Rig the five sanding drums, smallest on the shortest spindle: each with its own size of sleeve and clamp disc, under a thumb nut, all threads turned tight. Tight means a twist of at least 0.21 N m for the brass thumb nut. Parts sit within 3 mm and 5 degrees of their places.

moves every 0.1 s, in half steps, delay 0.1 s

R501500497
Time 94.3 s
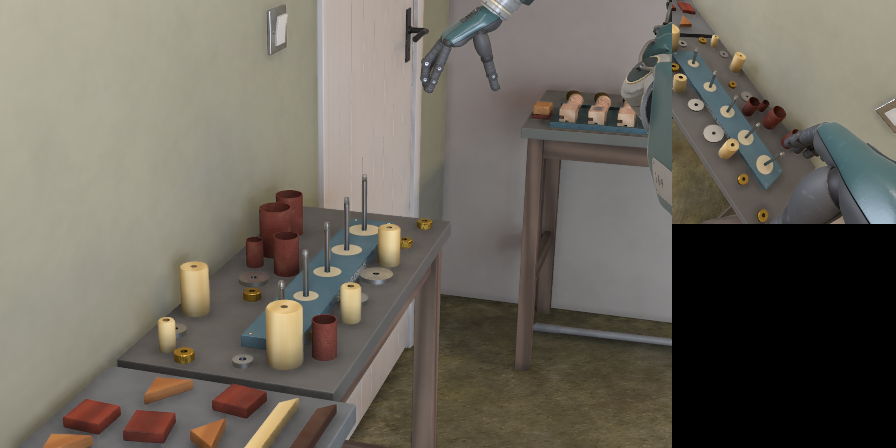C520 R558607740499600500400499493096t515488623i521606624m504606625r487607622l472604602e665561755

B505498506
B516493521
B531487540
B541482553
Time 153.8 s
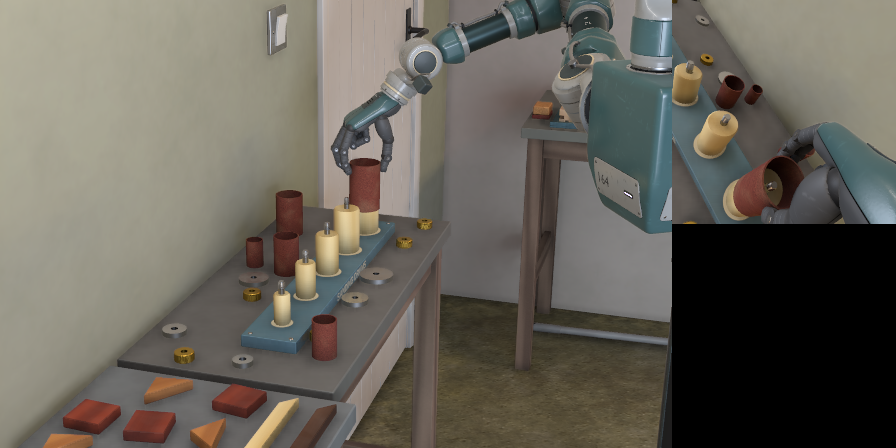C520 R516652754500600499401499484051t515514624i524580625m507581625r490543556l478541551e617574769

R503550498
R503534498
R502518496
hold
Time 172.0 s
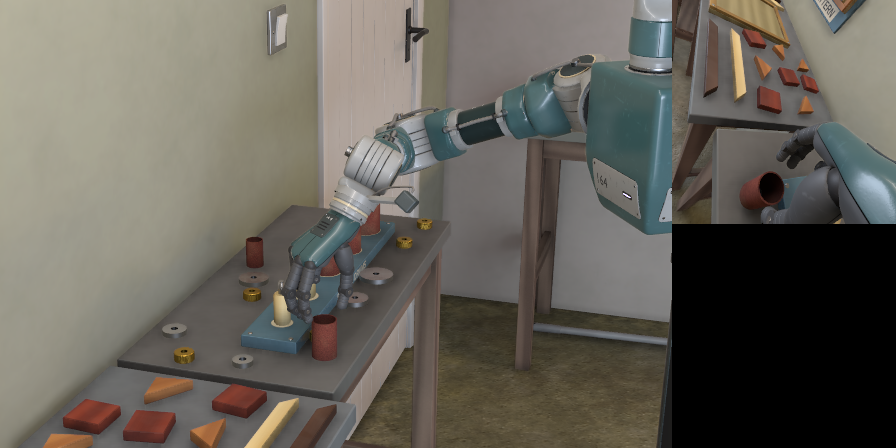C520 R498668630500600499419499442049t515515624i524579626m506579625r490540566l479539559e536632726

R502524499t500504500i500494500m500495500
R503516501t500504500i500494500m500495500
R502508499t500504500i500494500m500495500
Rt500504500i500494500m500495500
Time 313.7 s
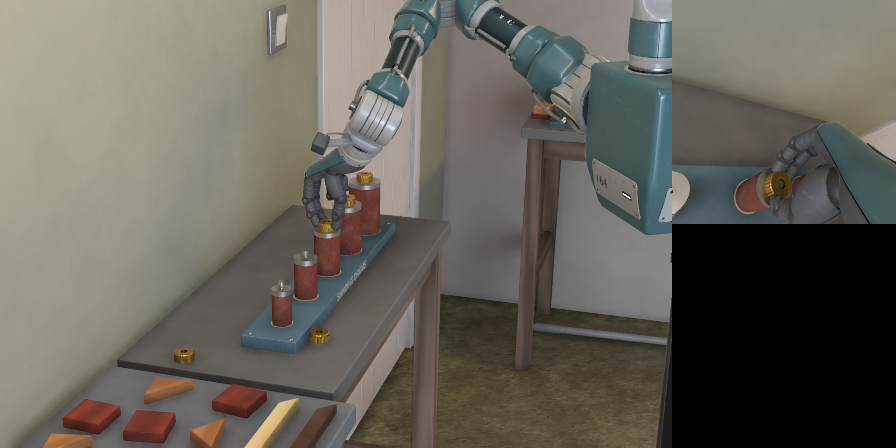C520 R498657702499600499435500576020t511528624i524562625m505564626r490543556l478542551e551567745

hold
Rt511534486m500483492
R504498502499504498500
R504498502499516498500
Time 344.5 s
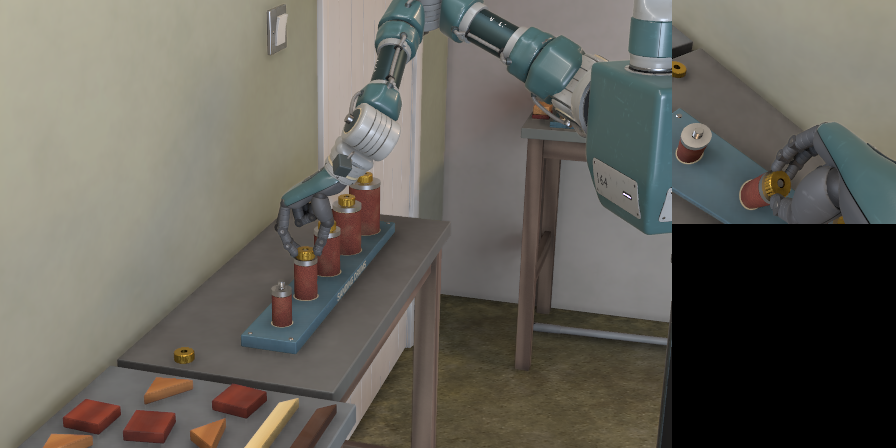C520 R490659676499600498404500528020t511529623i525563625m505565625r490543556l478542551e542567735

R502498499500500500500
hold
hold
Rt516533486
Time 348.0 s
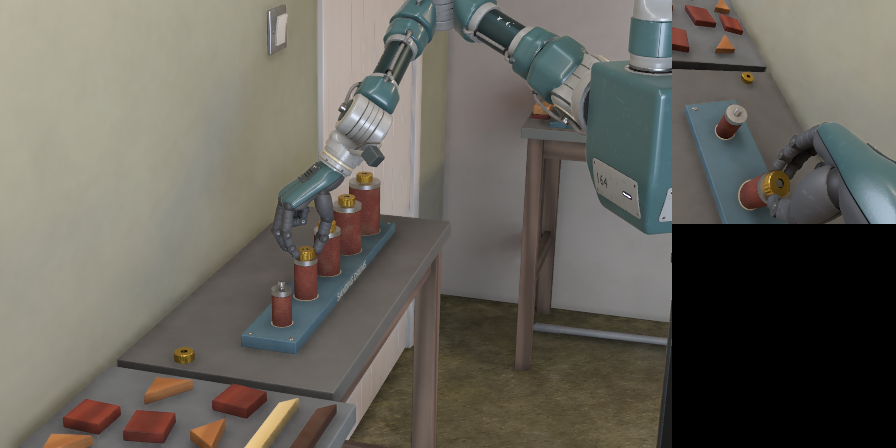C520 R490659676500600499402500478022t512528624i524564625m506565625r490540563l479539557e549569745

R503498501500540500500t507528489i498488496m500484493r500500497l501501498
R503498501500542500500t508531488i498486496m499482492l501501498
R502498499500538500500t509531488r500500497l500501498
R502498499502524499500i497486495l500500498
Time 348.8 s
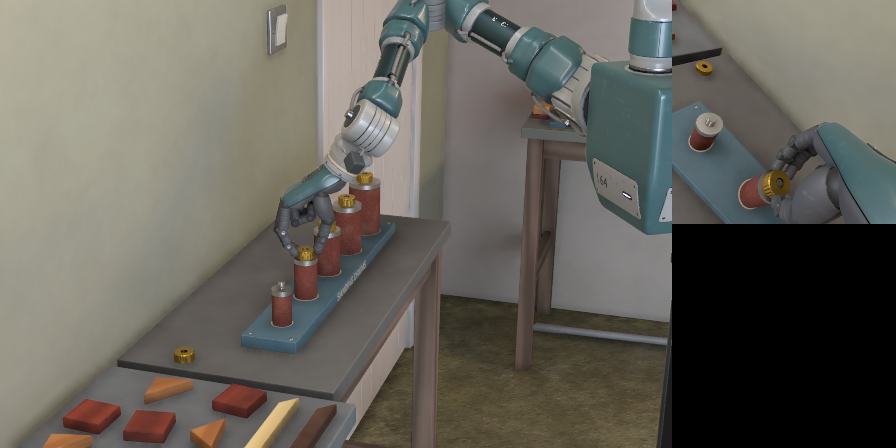C520 R490659676500600499400500509020t510529623i525564625m506564625r490540558l479541552e545568739

R502498499501514502500
R502498499500524500500t513531487i496486495r499501499l500501499
R501498502500530500500
R501498502502532499500
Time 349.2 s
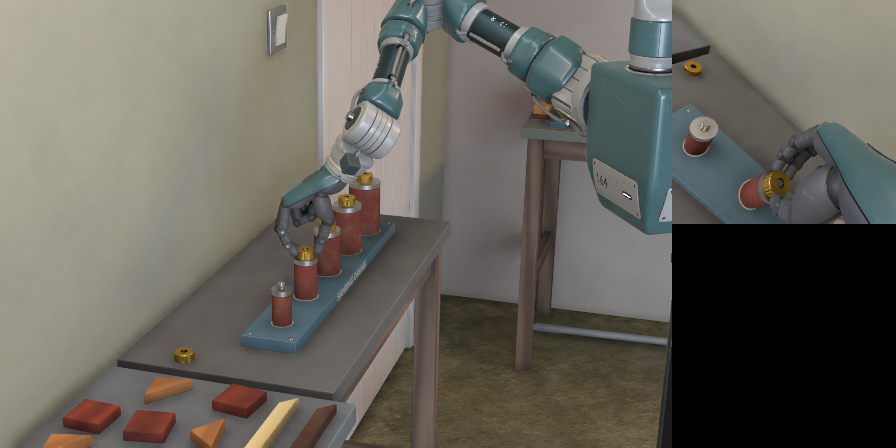C520 R490659676499600498403500525020t511529623i524564624m506564625r490542556l478542551e543567736

R503498501502522499500t513531487r500502499
hold
hold
Rt511524492i498489497m500487495
R504496502t504509498i499496499m500495498r500499500
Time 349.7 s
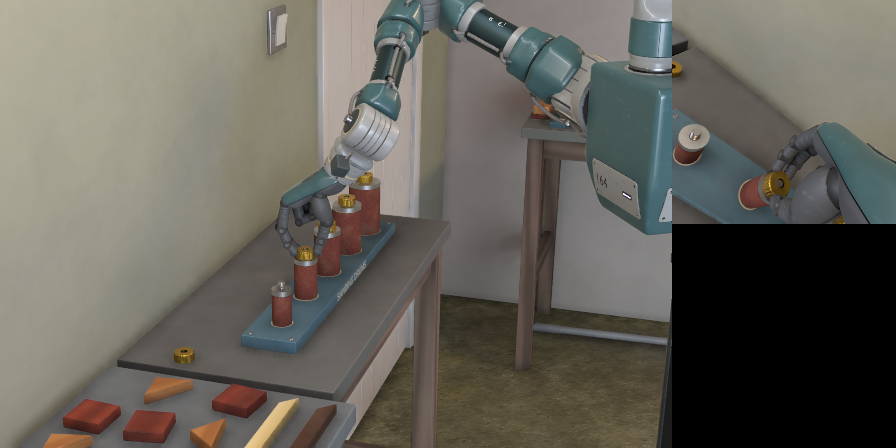C520 R490659676500600499405500530021t511528624i524563625m506565626r490543555l478542551e541567734

R504494502t500499500i500501500m500501500
R503494501t500499500i499501500
R503488501t500499500i499501500m500502500
R503484498t500498500i500501500m500503500
R503476498t501494500i500505500m500506500r500500502l500499501
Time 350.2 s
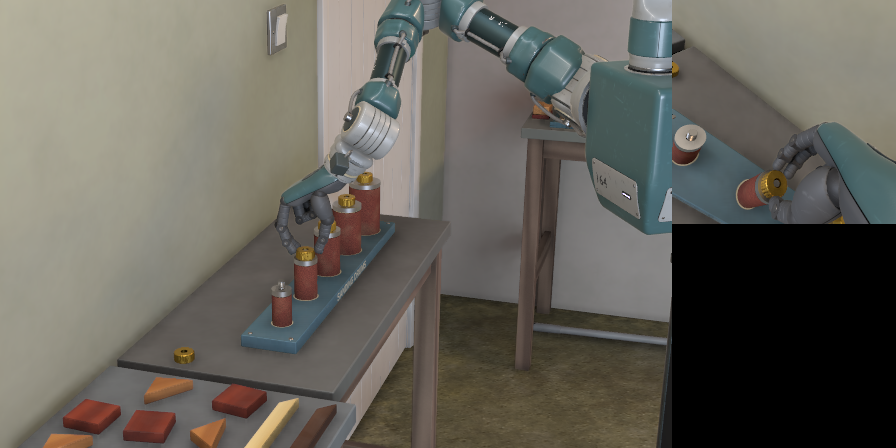C520 R490657677500600499405500532025t511526624i524566625m506567626r490542556l478542551e542566734

R502472496t502493500i500507500m500507500r500499504l501497503
R501476497t503495500r500498507l500499504
Rt503498500l501498504
Rr500500504l500499505
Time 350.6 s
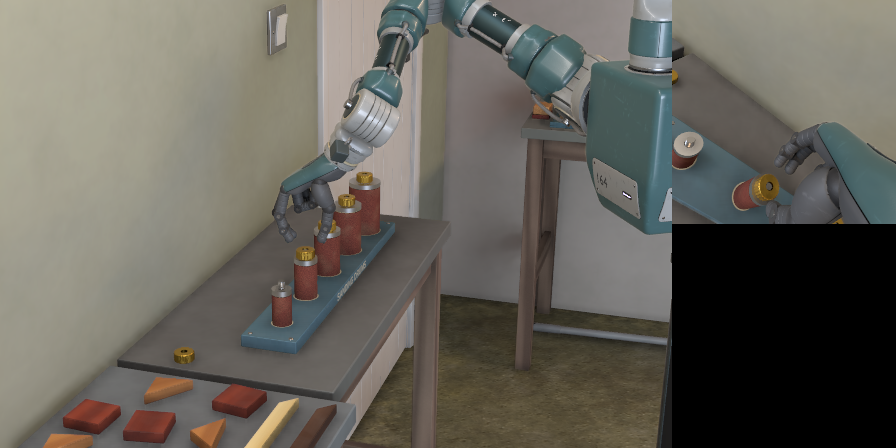C520 R490653676500600499405500531038t513520624i524572625m506573626r490540561l478540554e544564735

Rr500501503
R503498498r500500502l500500503
R503486498r500500502
R503468498l501500501
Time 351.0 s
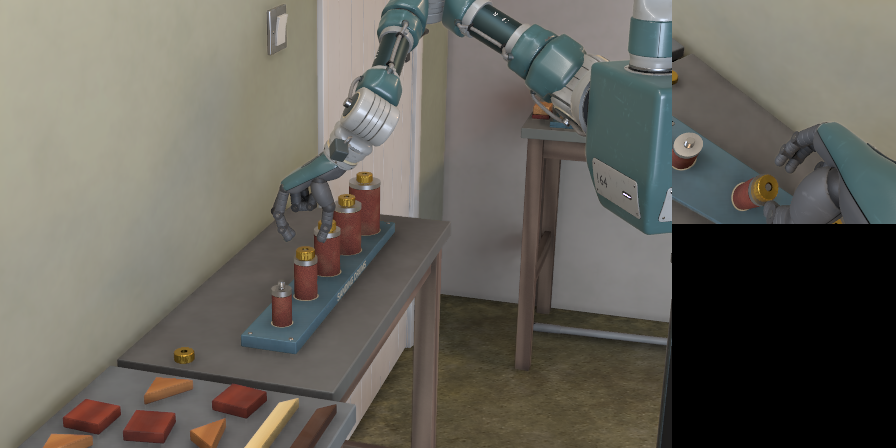C520 R490653676500600499405500531039t515520624i524573625m506574626r490541565l478539558e544563735

R502444499r500500501
R503426501
R502416499
R503422498e527482514
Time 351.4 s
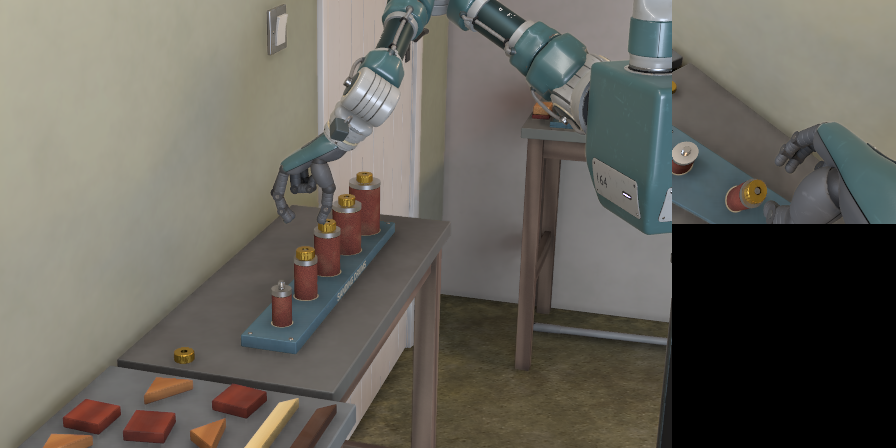C520 R490641676500600499405500531039t515520624i524573625m506574626r490541566l479539559e549558737

R503442498
R503462498
R502482499
hold
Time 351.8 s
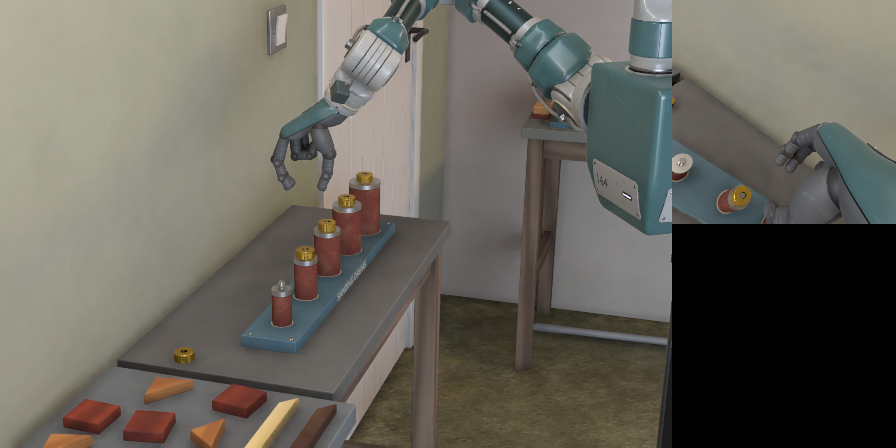C520 R490630676500600499405500531039t515520624i524573625m506574626r490541566l479539559e552556739

hold
hold
R503498501
R500494507501502502500
R497490518501504502500
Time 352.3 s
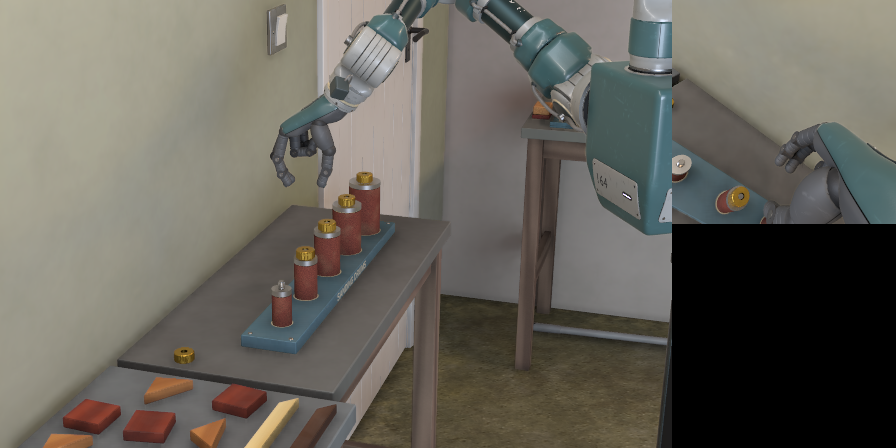C520 R490629678499600499405500532039t515520624i524573625m506574626r490541566l479539559e553556739

R494486532501506502500
R494482544499506503500e525502527
R493478554500508504500e531502533
R493476562500508504500e536508537
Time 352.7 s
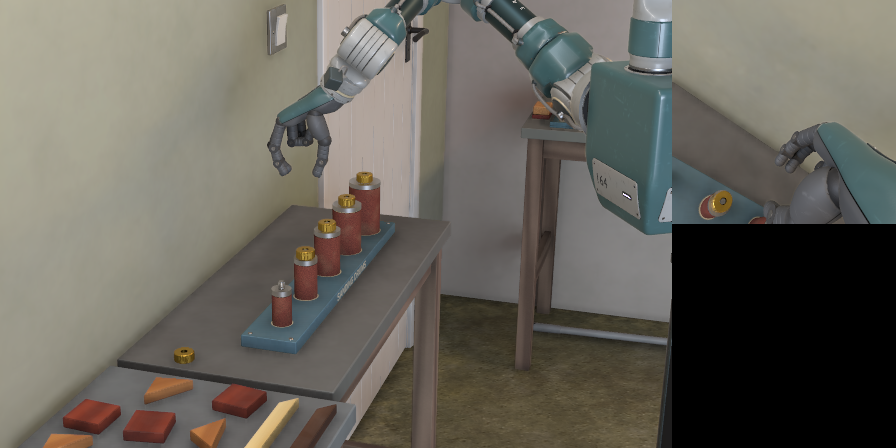C520 R488626686498600499407498536039t515520624i524573625m506574626r490541566l479539559e557556744

R494476571500510504500e541514541
R495478578499510503500e545518543
R499480580499512503500e546526545
R503486582497512502500e548534548
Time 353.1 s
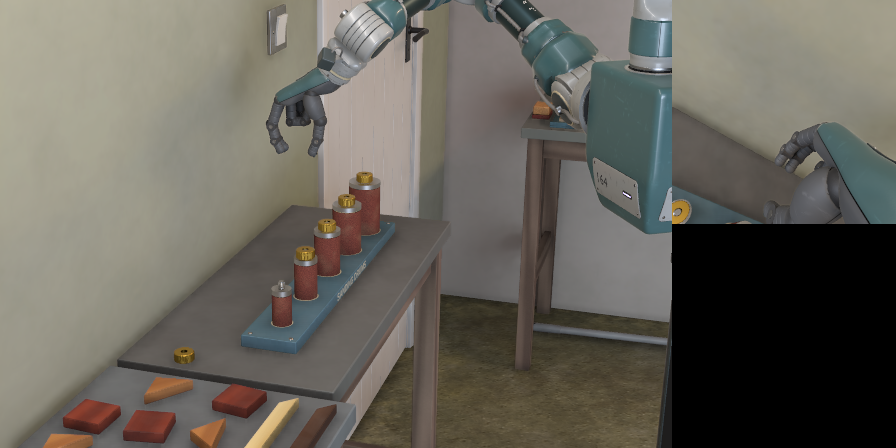C520 R487622702496600498410497543039t515520624i524573625m506574626r490541566l479539559e566560753

R506492583496510500500e551540549
R509498581495508499500e548550548
R511508573492506498500e543560544
R512516563491502496500e539570542
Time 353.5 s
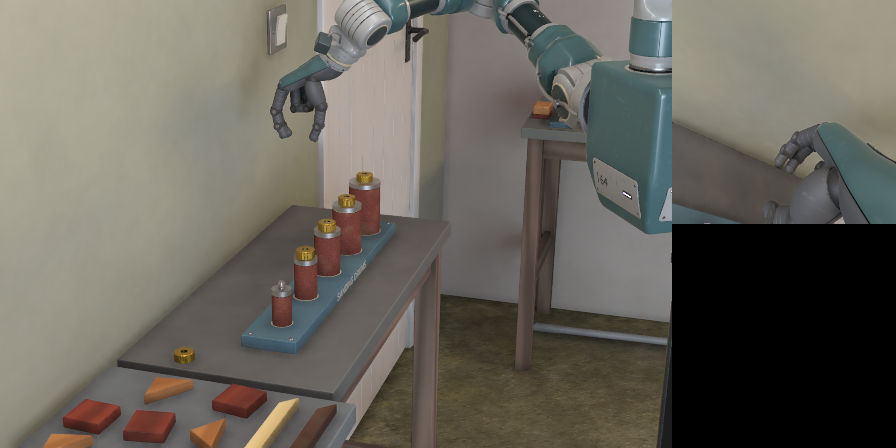C520 R488622718496600494412500548039t515520624i524573625m506574626r490541566l479539559e576570763

R511526549488500496500e531578535
R509534534488496496500e522582529
R505540516488492496500
R501542497485486495500e501588513
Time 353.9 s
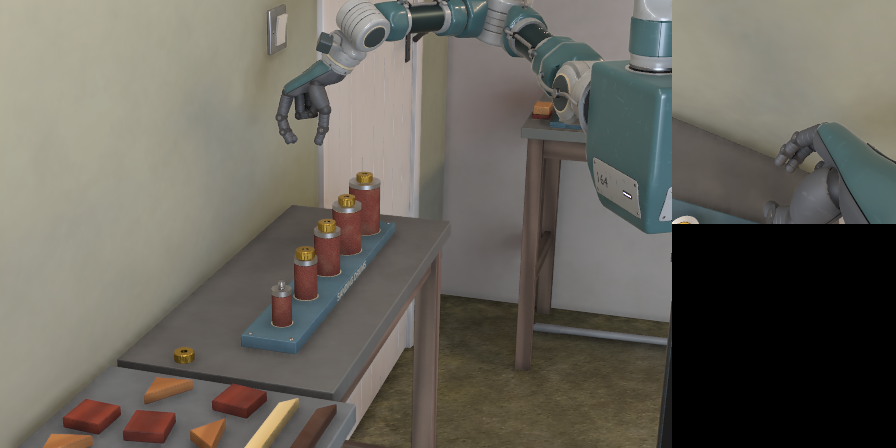C520 R489629726500599485411507545039t515520624i524573625m506574626r490541566l479539559e581585769

R497544479485482495500e488592507
R491542461488478496500e476594498
R485538444489474497500e464586487
R481530425490468499500e454570479
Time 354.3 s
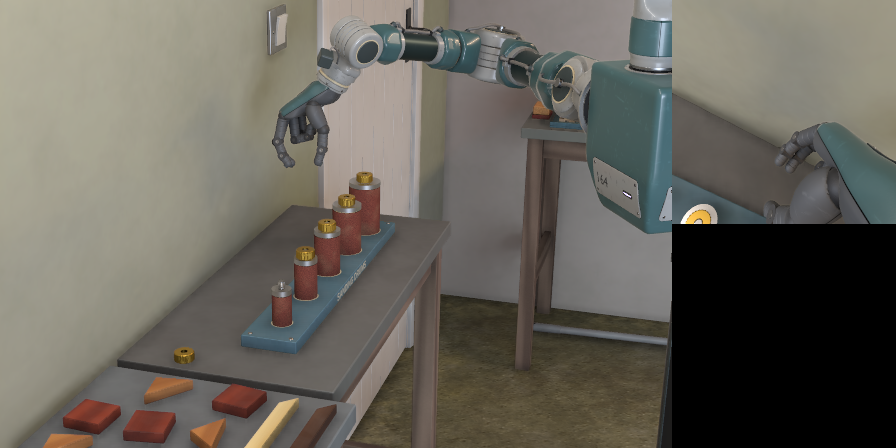C520 R488638719506597476406514530039t515520624i524573625m506574626r490541566l479539559e576605768

R478524413491464501500e448558473
R477512404495464503500e442552465
R480504397498462504500e440540462
R482494392500460507500e436528457
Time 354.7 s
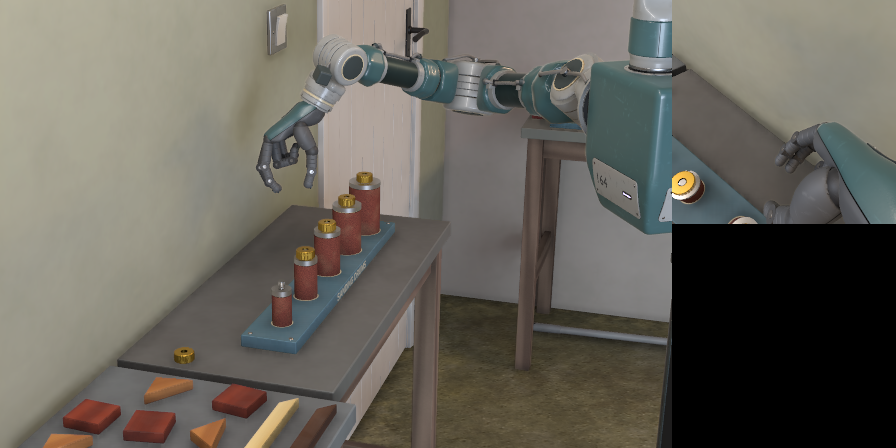C520 R483642699512596475401514504039t515520624i524573625m506574626r490541566l479539559e564616761

R485488390502460508500e434518453
R489482392503460510500e435510450
R494476396506462510500e437498449
R495470403507464512500e442492451
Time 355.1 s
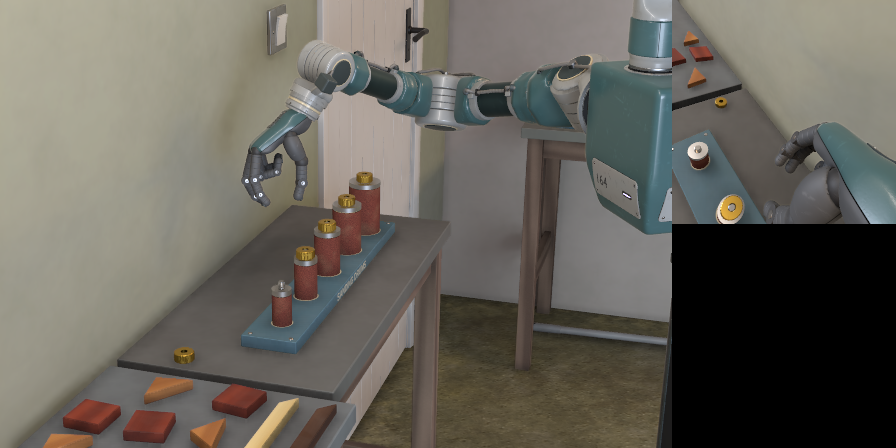C520 R480639677513597481403508476039t515520624i524573625m506574626r490541566l479539559e550618750

R498468408510466513500e445484451
R500470416510468513500e450480453
R504470425512472512500e459478459
R506472436509476511500e467478464
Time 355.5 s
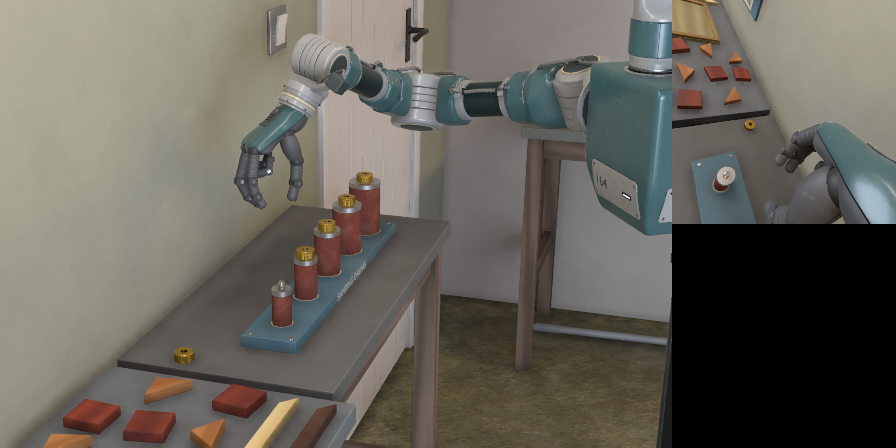C520 R479633660508599491411503455039t515520624i524573625m506574626r490541566l479539559e540614740

R506474445509478511500e471478468
R505478455508482509500e477482474
R506482464507486508500e482484478
R505486474506490506500
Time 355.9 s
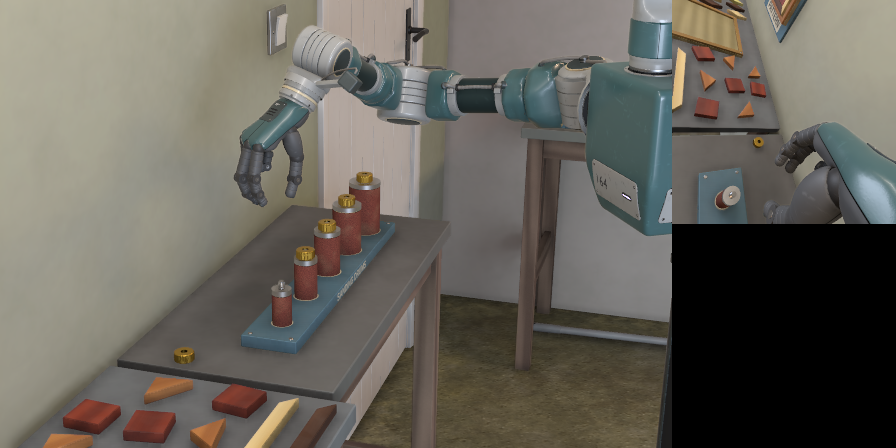C520 R480628650502600498418500443039t515520624i524573625m506574626r490541566l479539559e535610734

R506490482505492504500
R504496491
hold
hold
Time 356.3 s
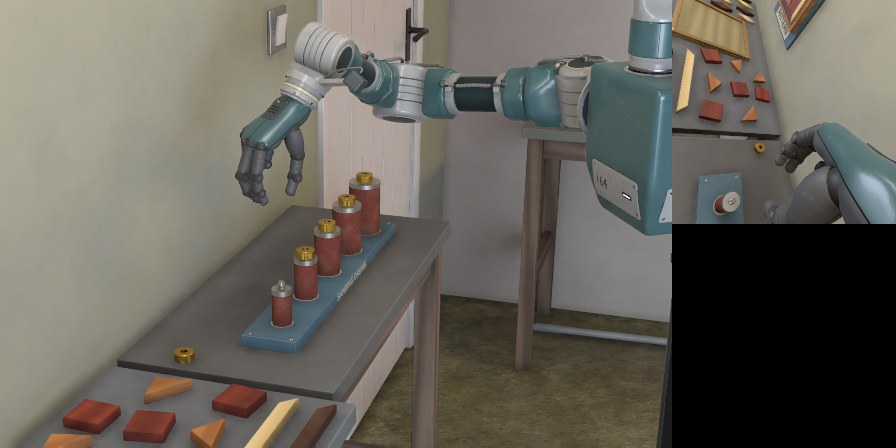C520 R480627648500600500420500440039t515520624i524573625m506574626r490541566l479539559e533609733

hold
R497500495t500495500i500506500m500506499
R487508489500498500500
R467534476500494500500
R448564464500490500500
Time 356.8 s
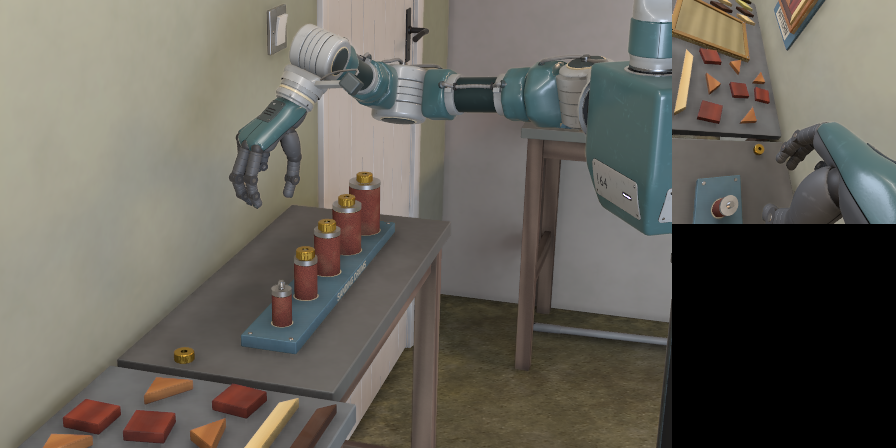C520 R477630646500600500421500439049t515515624i524578625m506579625r490541566l479539559e532611730

R439582457498488501500
R436586457498488501500
R437586458499490503500
R437588458499490503500e484528442
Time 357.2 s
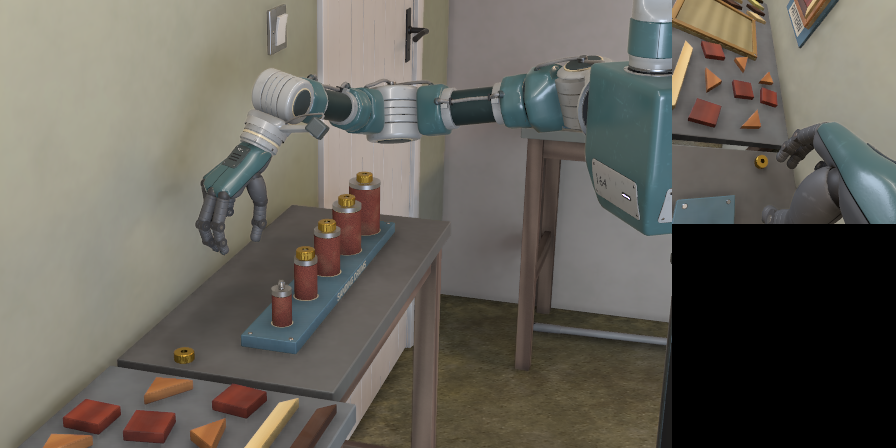C520 R464647638501600500426500433050t515515624i524579625m506580625r490541566l479539559e529618720

R439588457499490503500
R440590459498490501500
R448588464498490501500
R456580470499492503500
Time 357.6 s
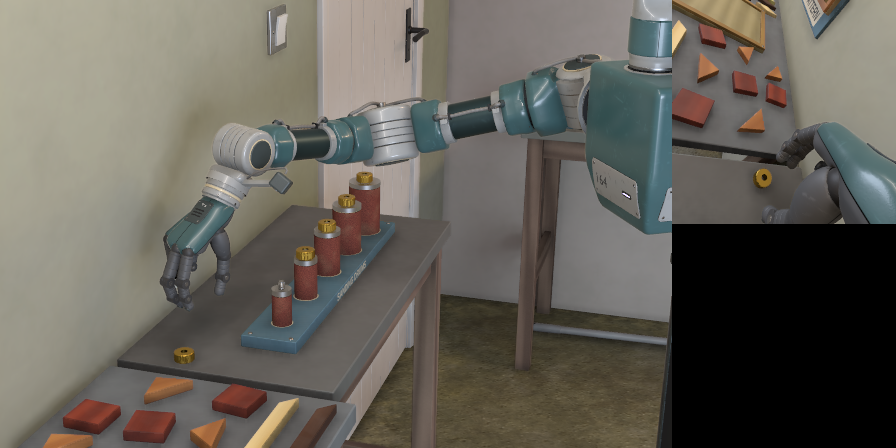C520 R451666629501600499431500427050t515515624i524579625m506580625r490541566l479539559e526624706

R471560480
R487538489
R496518498
hold
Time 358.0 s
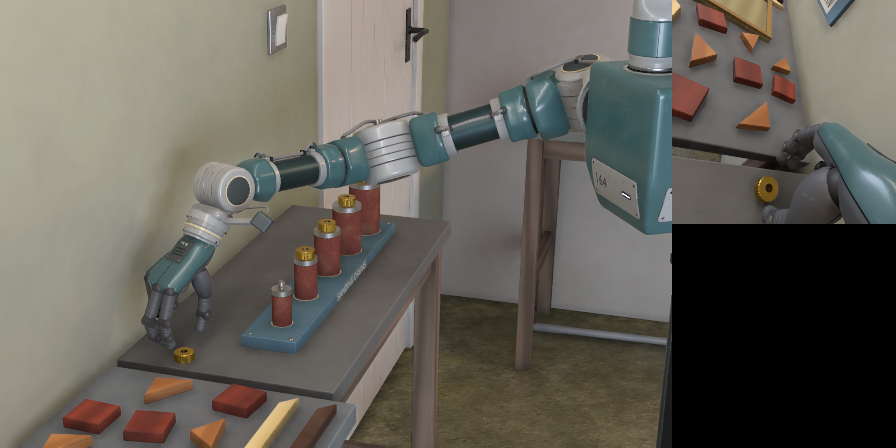C520 R447676627500600499433500426050t515515624i524579625m506580625r490541566l479539559e526627699

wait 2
R503498498
R503500498500498500500t500503500i500497500m500498500
R503508498t500505500i500495500m500496500
R502516499
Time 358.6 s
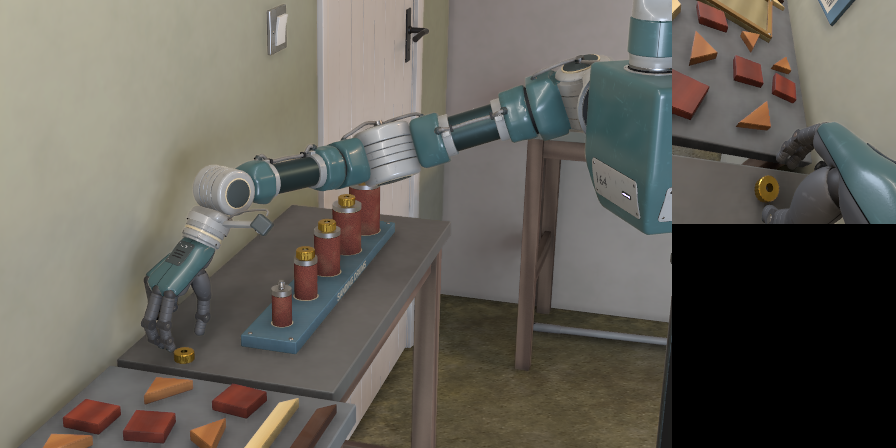C520 R447676627500600499433499426046t515517624i524576625m506578625r490541566l479539559e526627699

R502522499t500504500i500496500m500496500
R502522499t500503500i500496500m500496500
R503520498t500503500i500496500m500496500
R503512498t500503500i500496500m500496500
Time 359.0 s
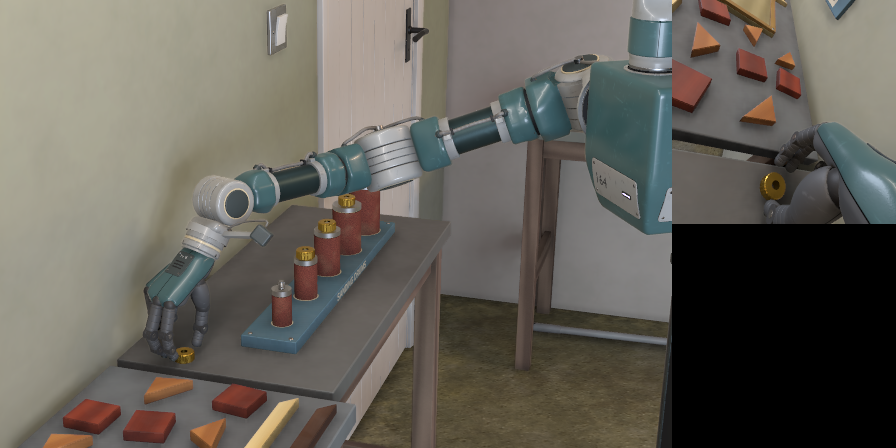C520 R447681627500600499433500426036t515521624i524571625m506573625r490541566l479539559e526629698

R503504498t500503500i500496500m500496500
Rt500503500i500496500m500496500
Rt500503500i500496500m500496500
Rt500503500i500496500m500496500
